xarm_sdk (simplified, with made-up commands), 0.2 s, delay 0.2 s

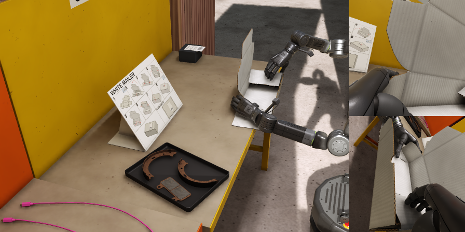R 549 -126 871, 27 -6 -96, 47 88 8, 68, tips 15 6 125, 21 88 125, 4 90 126, -12 88 122, -28 90 109. L 643 129 830, 30 -87 -39, -86 -7 -50, 92, tips 31 9 123, 21 -96 126, 4 -101 125, -12 -101 122, -28 -101 104. Base. Camera 261 1813 1810, 35 -78 -52, -92 -39 -5
right.set_servo_cartesian([549.0, -125.8, 871.5, 175.3, 15.6, 150.8])
right.set_gripper_position(601)
right.move_thumb(14.6, 5.9, 124.5)
right.move_index(20.6, 87.7, 125.4)
right.move_middle(4.3, 90.0, 125.7)
right.move_ring(-12.1, 88.4, 121.6)
right.move_little(-27.8, 90.0, 109.0)
left.set_servo_cartesian([643.4, 129.3, 829.7, -128.1, -50.5, -129.9])
left.set_gripper_position(814)
left.move_thumb(31.3, 8.6, 123.1)
left.move_index(20.6, -95.9, 126.1)
left.move_middle(4.2, -100.7, 125.5)
left.move_ring(-12.4, -100.9, 121.6)
left.move_little(-28.2, -100.6, 104.4)
base.move(0.0, 0.0, 0.0)

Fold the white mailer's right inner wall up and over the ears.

right.set_servo_cartesian([550.1, -126.6, 870.1, 175.4, 15.6, 150.5])
right.set_gripper_position(587)
right.move_thumb(14.7, 5.9, 124.5)
right.move_index(20.6, 86.7, 125.4)
right.move_middle(3.8, 87.1, 125.6)
right.move_ring(-12.2, 88.7, 121.7)
right.move_little(-27.5, 89.4, 109.1)
left.set_servo_cartesian([643.3, 128.9, 823.9, -127.9, -49.0, -130.2])
left.set_gripper_position(850)
left.move_thumb(11.3, 17.7, 119.1)
left.move_index(22.1, -95.9, 126.2)
left.move_middle(4.1, -100.5, 125.5)
left.move_ring(-12.4, -101.1, 121.6)
left.move_little(-28.3, -100.6, 104.4)
